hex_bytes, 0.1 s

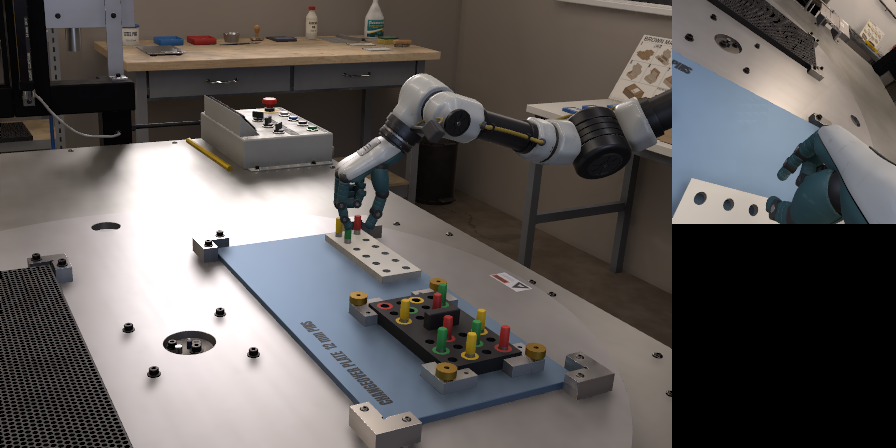R 54 448 1293, 0 100 0, -98 0 -20, 10, tips 15 29 124, 15 64 126, 6 44 74, -10 40 66, -21 39 59. Base. Camera 533, 1 33 94, 100 -4 0

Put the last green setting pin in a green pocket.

73080D80E800800800E6B800800800800800800800800800800800800800800800800800800
